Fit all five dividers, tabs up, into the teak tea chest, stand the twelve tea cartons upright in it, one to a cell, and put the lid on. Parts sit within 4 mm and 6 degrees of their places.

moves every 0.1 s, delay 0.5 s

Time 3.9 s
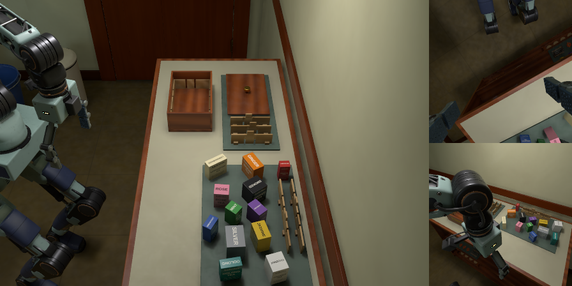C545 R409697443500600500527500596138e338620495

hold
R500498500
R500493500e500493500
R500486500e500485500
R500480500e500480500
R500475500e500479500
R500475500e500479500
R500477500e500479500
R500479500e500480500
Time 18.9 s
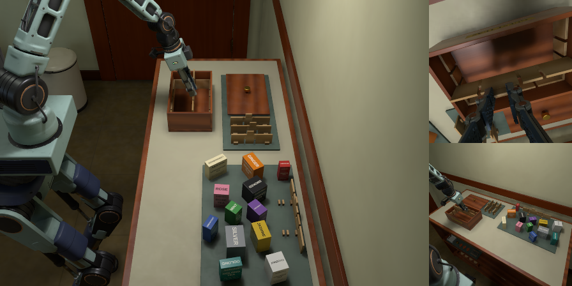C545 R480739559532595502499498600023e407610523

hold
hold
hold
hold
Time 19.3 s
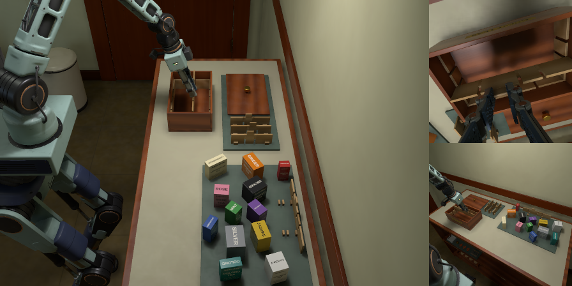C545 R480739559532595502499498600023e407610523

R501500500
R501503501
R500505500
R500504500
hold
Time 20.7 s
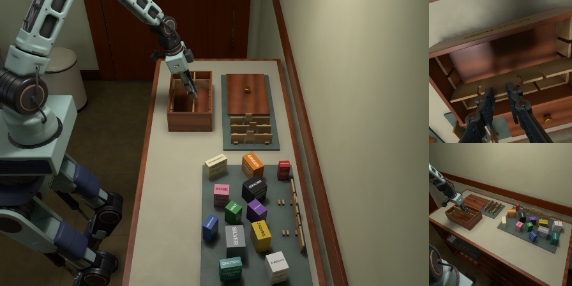C545 R480742559531595502499498600023e409612524

R499505500
R500502500
R500502500499500500500
R500503500
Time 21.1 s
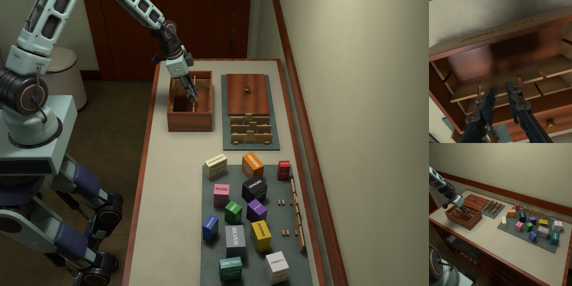C545 R480747559531595501499499600023e410614526

hold
hold
hold
hold
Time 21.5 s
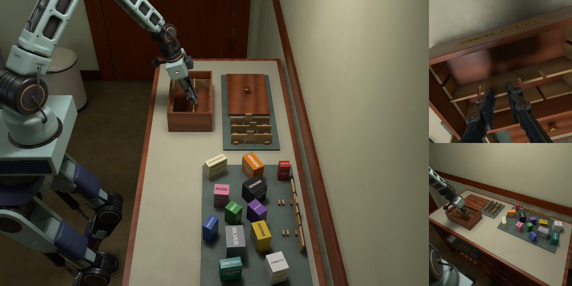C545 R480749559531595501499499600023e410616527

hold
R500500501
hold
hold
R500500500499500500500
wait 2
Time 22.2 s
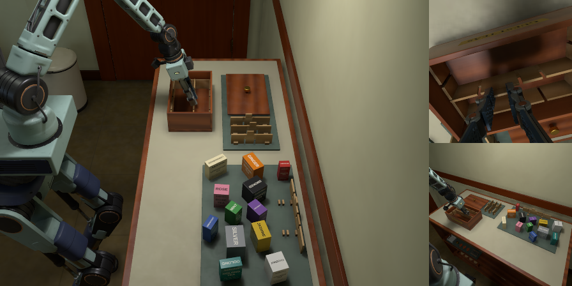C545 R480750559531595501500500600023e410616528

hold
R500500500500500500513
hold
hold
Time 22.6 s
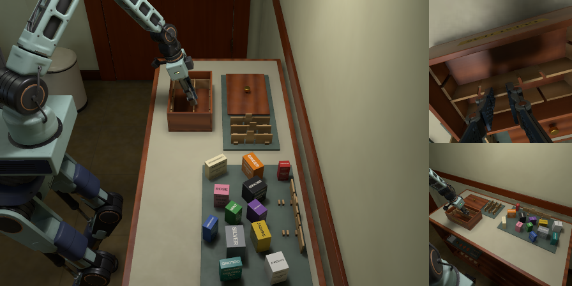C545 R480750559531595500500500600023e410617529

hold
hold
hold
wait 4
R500491500
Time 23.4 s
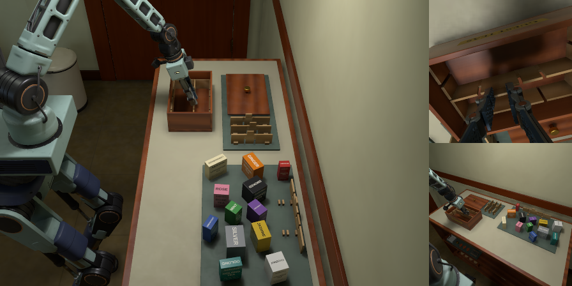C545 R480750560531595500499500600024e410617529

R500481499
R501470498
R504464494
R514469480
R523479466
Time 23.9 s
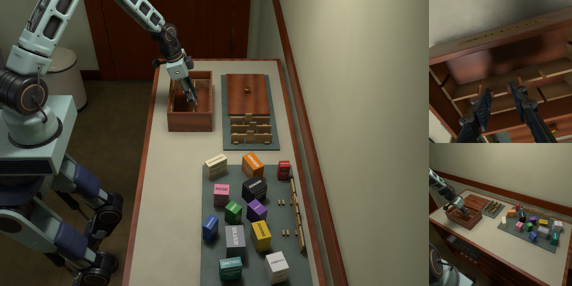C545 R480750560531595500499500600036e410617529

R528489459500500500500
R529495458500500499500
R530498456500500498500
R529500457
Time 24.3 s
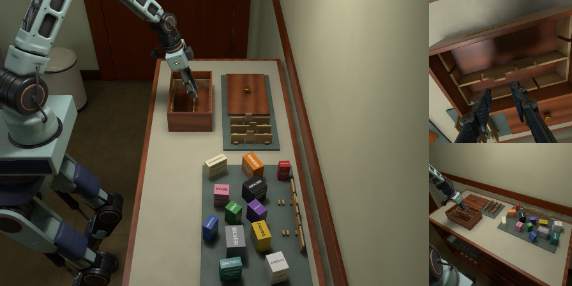C545 R481738558531595500499500600036e407610523

R530501456500500499500
R530502456500500498500
R529502457
R530502457
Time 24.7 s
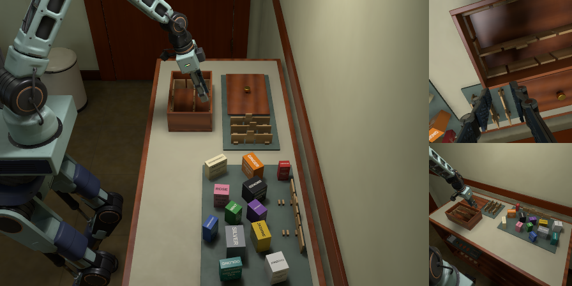C545 R492731542532595500499500600036e412606512

R530502456500500498500
R529502457
R529501457500501498500
R530502456
